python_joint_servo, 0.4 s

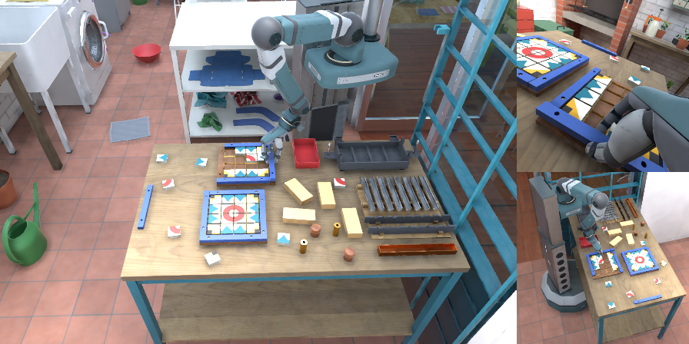R joints 75 73 139 -74 35, 174 -309 40, 39 -9 -92, -22 -97 0, 7, tips 16 31 124, 16 61 125, 7 45 63. Torso joints 818. Base. Camera 1234 -684 1067, -69 21 -70, 29 96 0
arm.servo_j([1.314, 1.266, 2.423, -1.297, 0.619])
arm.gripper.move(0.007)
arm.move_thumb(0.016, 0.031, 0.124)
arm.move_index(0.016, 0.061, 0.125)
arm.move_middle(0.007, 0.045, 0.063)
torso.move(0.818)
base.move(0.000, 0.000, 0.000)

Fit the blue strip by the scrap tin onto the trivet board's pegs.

arm.servo_j([1.314, 1.276, 2.415, -1.298, 0.620])
arm.gripper.move(0.000)
arm.move_thumb(0.016, 0.033, 0.124)
arm.move_index(0.016, 0.059, 0.125)
